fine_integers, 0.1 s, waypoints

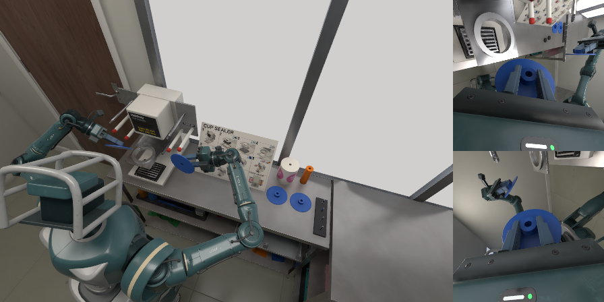R 428 -30 315, -44 86 -27, 3 -29 -96, 31. L 346 288 308, 35 -67 -66, -14 -73 67, 29. Base. Camera 21 -474 1077, 55 33 -76, 54 -84 3
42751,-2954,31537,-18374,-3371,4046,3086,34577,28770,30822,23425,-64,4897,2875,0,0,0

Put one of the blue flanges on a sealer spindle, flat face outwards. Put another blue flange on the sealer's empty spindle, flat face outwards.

42738,-3027,31578,-18364,-3366,4034,0,34542,28702,30867,23433,-69,4898,0,10,5084,831
